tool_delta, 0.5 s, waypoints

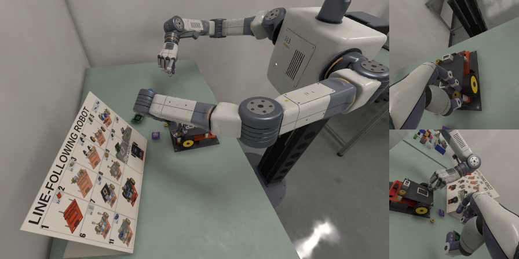R -83 469 752, -4 94 -33, -12 -34 -93, 27, tips 17 18 106, 16 76 107, 6 44 74, -10 40 66, -22 39 59. L -36 570 506, 0 100 2, -76 1 -65, 11, tips 15 -33 124, 24 -57 125, 6 -60 125, -10 -43 56, -22 -42 51. Base. Camera 657, 3 73 68, 100 -4 0

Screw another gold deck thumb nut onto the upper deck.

R500499500500500500501t500500500m500500500r500500500l501500500 L499500501499502551489t500484495i498507497m500507497r500500500l501501502 B500500500
